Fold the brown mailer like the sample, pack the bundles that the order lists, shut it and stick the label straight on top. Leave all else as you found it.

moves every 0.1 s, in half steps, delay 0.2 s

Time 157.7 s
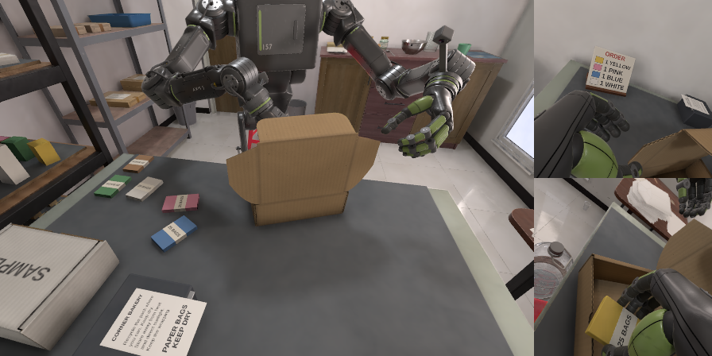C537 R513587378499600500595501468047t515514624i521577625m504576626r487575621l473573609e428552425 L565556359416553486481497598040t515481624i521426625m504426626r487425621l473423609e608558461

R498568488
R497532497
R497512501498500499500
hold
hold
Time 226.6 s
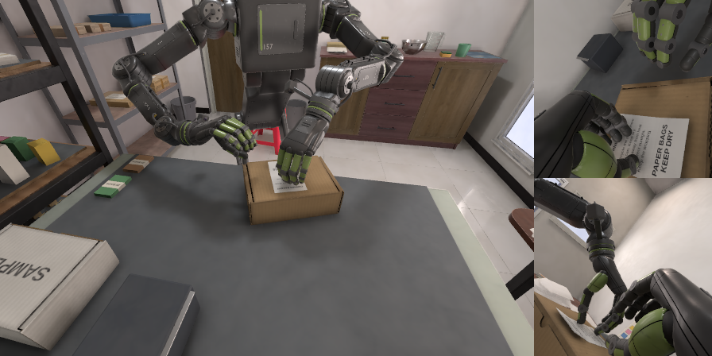C537 R486573377577553466549415479028t515525624i521568625m503568625r487568621l472571610e392546452 L514584366495600495565507575023t515472624i521434625m504433625r488433622l473431609e586539440

Lt497504501
hold
hold
hold
R502498501 Lt498505500
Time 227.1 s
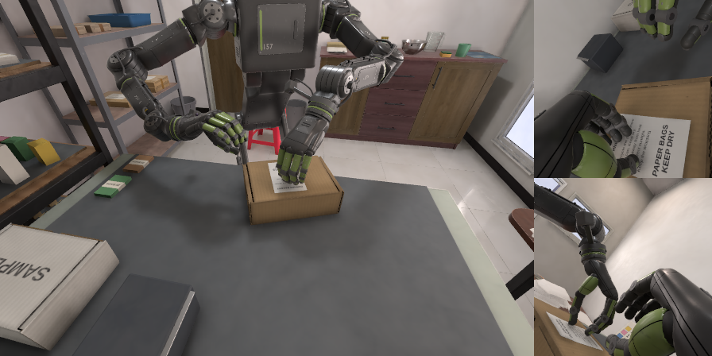C537 R483570376577553466549415478028t515525624i521568625m503568625r487568621l472571610e391543452 L514583366495600495565507575023t515472624i521434625m504433625r488433622l473431609e586539440

L506512502501500498500
L506502502
L498492499503500497500
L488488497506500496500
L477490497506500496500t499501501
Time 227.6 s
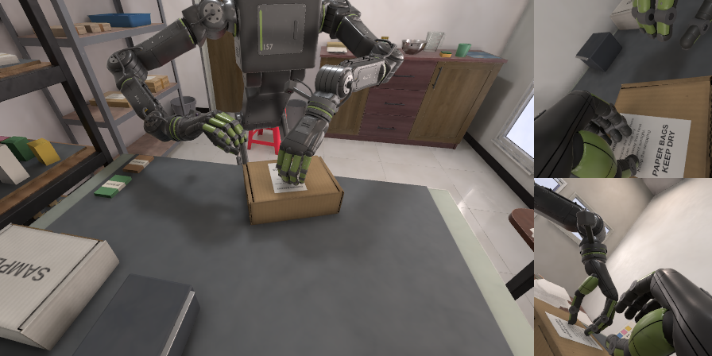C537 R483571376577553466549415478028t515525624i521568625m503568625r487568621l472571610e391543452 L514583365497600496565505576026t514475624i521434625m504433625r488433622l473431609e585538440

L477498497504500495500t501498500
L484510498504500495500t502497500
L492518499
L499516502t501498500
L501516503
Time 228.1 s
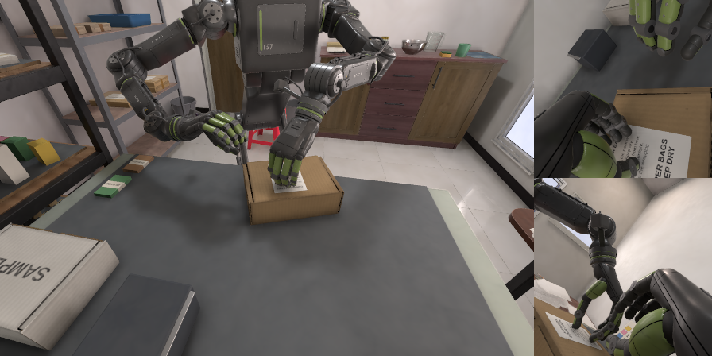C537 R483570376577553466549415478028t515525624i521568625m503568625r487568621l472571610e391543453 L509584364501600501565499576027t514476625i521434625m504433625r488433622l473431609e577536437

L508516497t502497500
L519514486t502496500
L529514477
L536514474t497495499
L532514480t495496499
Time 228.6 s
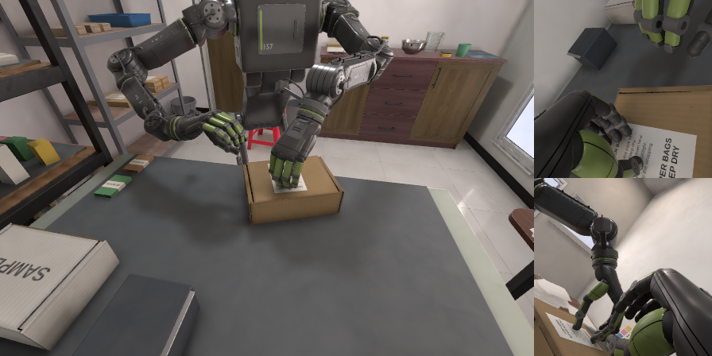C537 R483570376577553466549415478028t515525624i521568625m503568625r487568621l472571610e391543452 L512584361501600502565498576025t520474625i521434625m504433625r488433622l473431609e576535437

L522512489t493498499
Lt492500500
Lt493502500i500499500
Lt494503501
L505510509t495504501
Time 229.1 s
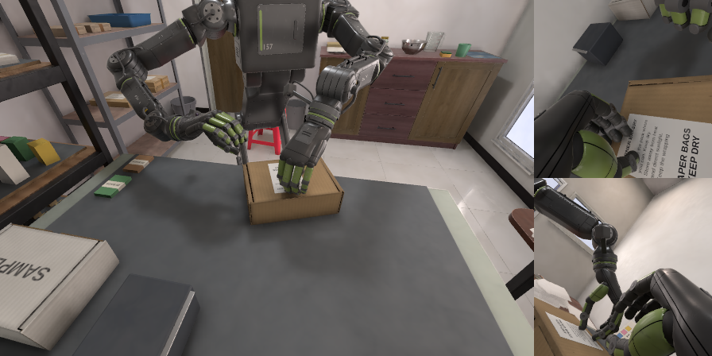C537 R483570376577553466549415478028t515525624i521568625m503568625r487568621l472571610e391543452 L515584358500600501565499576019t516468623i521435625m504433625r488433622l473431609e575535437

L499510519501500498500t495505501
L492510531503500497500t496506501
L488508547504500495500t499508502
L487508559e527506507
L489508565t503506501
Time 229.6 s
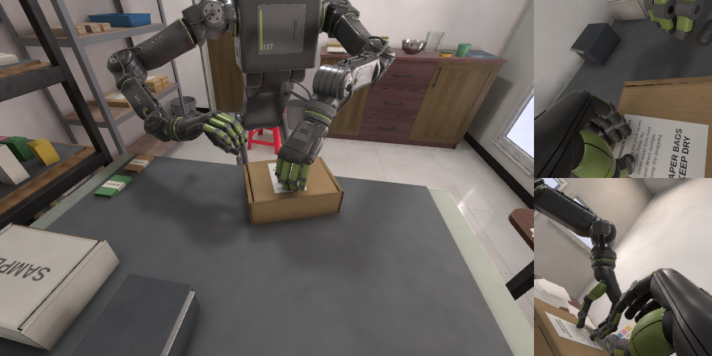C537 R483571376577553466549415478028t515525624i521568625m503568625r487568621l472571610e391543452 L513584363502600502565497576023t510471624i521433625m504433625r488433622l473431609e578536438

L492508563t505505501i500500501
L492508562504500500500t506504501
L494508558508496497500t506503501
L496508552512490492500t504501500i501502500
L500508549513484490500t501498500
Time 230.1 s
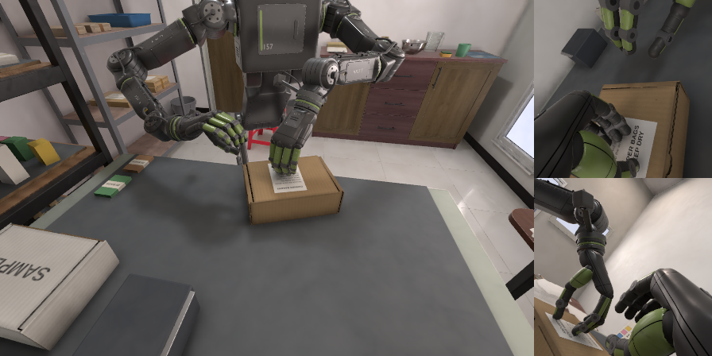C537 R483570376577553466549415478028t515525624i521568625m503568625r487568621l472571610e391543452 L510583378503600503564496577029t515476625i520432626m504433625r488433622l473431609e586537440

L502510544512482492500t499497499i501503499
L504514534509486493500t499497499i501504499
L506518522509490495500
L507522514
L506526511i500503500
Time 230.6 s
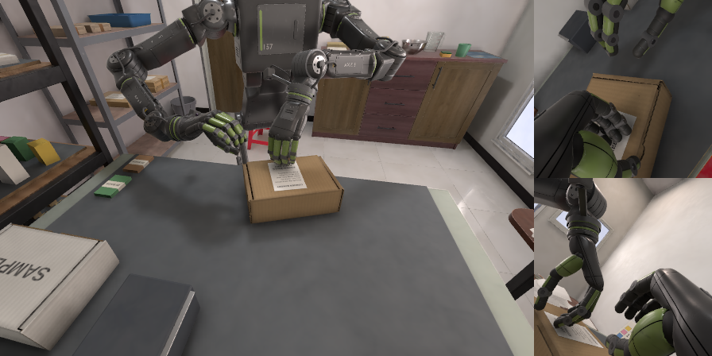C537 R483570376577553466549415478028t515525624i521568625m503568625r487568621l472571610e391543452 L510583385506599510553489584025t516473624i522433625m504433625r488433622l473431609e586537440

hold
hold
L505530515
L504536517
L505538515506502496500i499502501
L507542514
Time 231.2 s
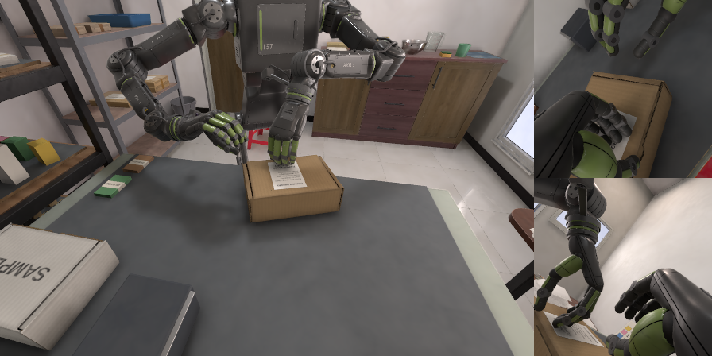C537 R483570376577553466549415478028t515525624i521568625m503568625r487568621l472571610e391543452 L509583385505599509552490585023t516473624i521435624m504435624r488433622l473431609e586538440

Li500500501
Li501498502m500496502
hold
Li501497502m500495502
Li501496502
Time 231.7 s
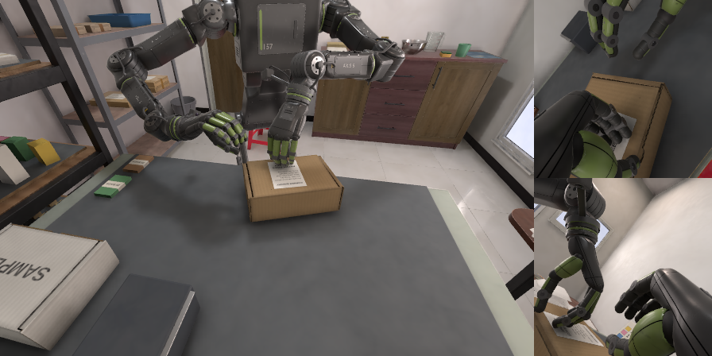C537 R483570376577553466549415479028t515525624i521568625m503568625r487568621l472571610e391543452 L509583385504600508553491584022t516473624i520437625m504436625r488433622l473431609e586538440

Lm500495502
Li501496502
hold
Li501496502
hold
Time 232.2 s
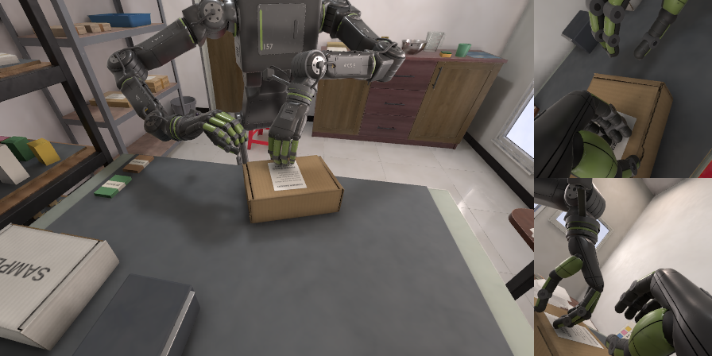C537 R483570376577553466549415479028t515525624i521568625m503568625r487568621l472571610e391543452 L509583385504600508553491584024t516473624i521435625m504434625r488433622l473431609e587538440

Lm499496501
Li502496501
hold
Lm500498501
L506534517m500499501
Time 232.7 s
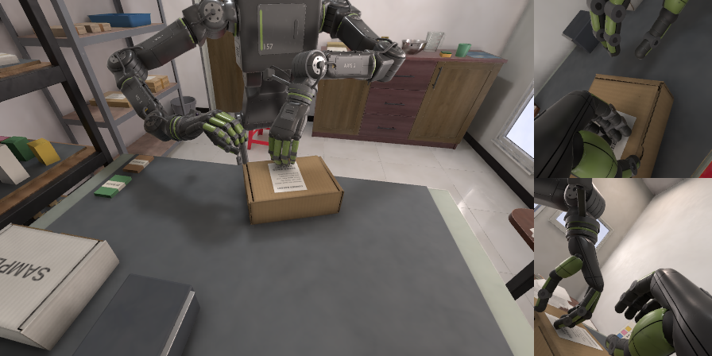C537 R483570376577553466549415479028t515525624i521568625m503568625r487568621l472571610e391543452 L510583385504600508553491585025t516473624i521433625m504432625r488433622l473431609e587538440

L509514516
L514492512506500496500m500500501
L529472509497494503500e535488510
R501498503500502500500 L543458506484490513500i501501499m500502499e558492521
R500502506504508500500 L551466508477486519500i499503499m500502499
R495510507511514500500 L552484510477484521500m500502499
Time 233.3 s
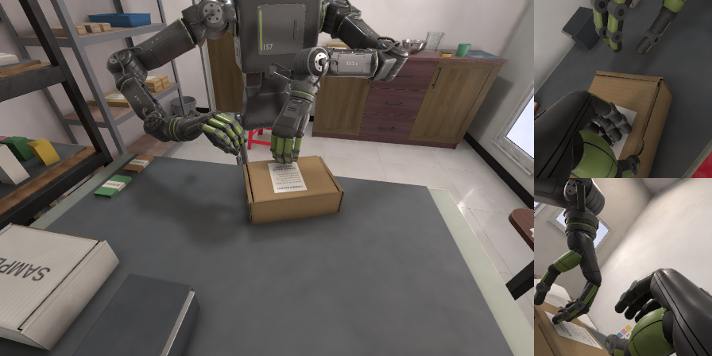C537 R483571376577553466548415478028t515525624i521568625m503568625r487568621l472571610e391543453 L513580386503600507550493586027t516473624i522430627m504431626r488433622l473431609e594536443

R491516505516520502500 L550492509476482523500
R490520504519526501500 L550494509474482522500i499501500
R489520506521528502500 L552500510474484522500
R490520509521528502500 L552506510474484522500
R491520507521526502500 L554512511474482522500
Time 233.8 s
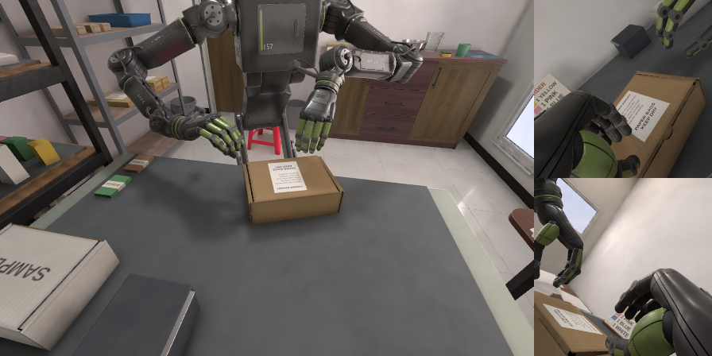C537 R480575377571558460544420460028t515525624i521568625m503568625r487568621l472571610e389544459 L526576387484597483536522591025t516473624i521433626m504433625r488433622l473431609e611545458

R489522506521526502500 L556518512474482522500
R490522504521526502500 L556524512474482522500
R490528504521526502500 L556530512474482522500
R491538505519526501500 L556538512474484522500
R496550505516524502500 L548550510475486518500e485564591
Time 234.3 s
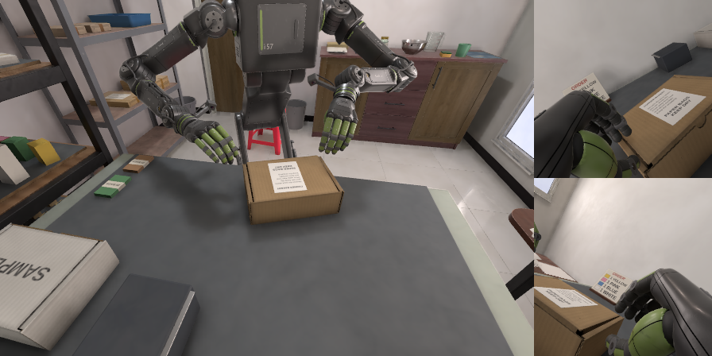C537 R477582378559568457532431435028t515525624i521568625m503568625r487568621l472571610e392556471 L539580389469585457514548586025t516473624i521434626m504433625r488433622l473431609e618560480

R507562505510514502500 L527570509485490511500e465564570
R516562504 L503578503491494505500e453558548
R521540502500502500500 L486556498497496503500
R523514503 L478526495
R517502505 L482508497
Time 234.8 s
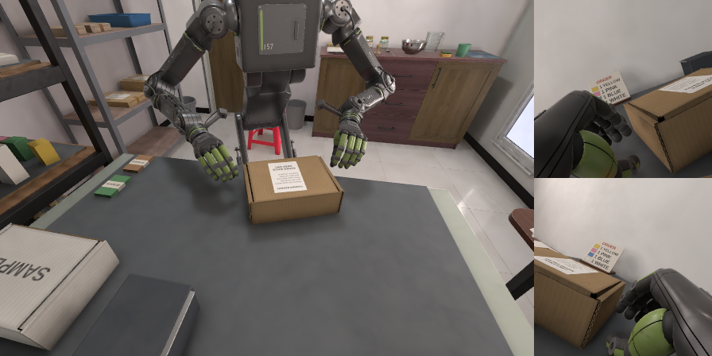C537 R477596379553573457523439424028t515525624i521568625m503568625r487568621l472571610e402570478 L546595390463573443499561579025t516473624i521434626m504433625r488433622l473431609e610575496

R511498504 L489500500
hold
hold
L500498500
Ri501500500
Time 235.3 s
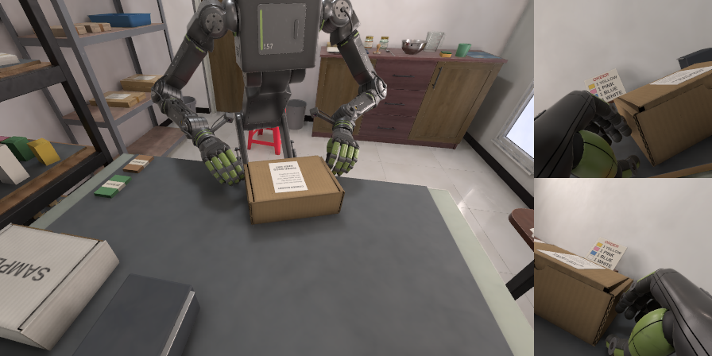C537 R480597379552573456523439424028t515525624i521568625m503568625r487568621l472571610e404572479 L542597389463573442499562579025t516473624i521434626m504433625r488433622l473431609e608576496

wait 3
Ri500501500 L500500500
hold
hold
R506498502 L496498500
R508498501 L489498500
